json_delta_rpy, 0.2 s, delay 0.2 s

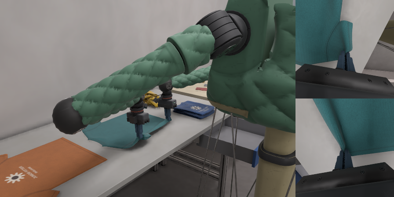R 577 -193 830, -11 0 -99, 99 0 -11, 3. L 499 158 864, -12 0 -99, -99 0 12, 3. Base. Camera -353 1113 1473, 61 -73 -31, -77 -64 0

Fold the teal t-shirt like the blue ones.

{"right": {"position": {"x": 7.1, "y": -0.4, "z": 5.3}, "rotation": {"roll": -0.1, "pitch": 2.6, "yaw": 0.0}}, "left": {"position": {"x": 19.5, "y": 0.6, "z": 14.3}, "rotation": {"roll": 0.1, "pitch": 2.7, "yaw": 0.0}}}
